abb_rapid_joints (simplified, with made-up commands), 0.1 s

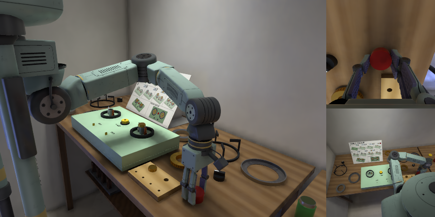R joints 7 103 97 114 81 79 -18, 429 -404 25, 0 0 -100, -98 20 0, 48. Torso joints 618. Base. Camera -51 -640 445, 76 57 -31, 61 -79 3
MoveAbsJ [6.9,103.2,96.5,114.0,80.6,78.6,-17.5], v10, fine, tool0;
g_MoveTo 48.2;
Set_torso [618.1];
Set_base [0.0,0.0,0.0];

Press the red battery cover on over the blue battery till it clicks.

MoveAbsJ [6.8,103.4,96.3,114.0,80.3,78.8,-17.5], v10, fine, tool0;
g_MoveTo 38.7;
